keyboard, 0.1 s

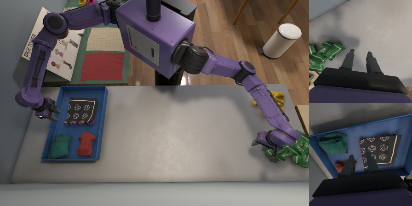R -541 829 307, 4 100 -5, 0 5 100, 37. L 519 850 151, 5 100 -3, -86 6 50, 38. Base. Camera 1757, -1 91 42, 100 1 0

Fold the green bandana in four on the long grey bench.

L> d18 f10 q1
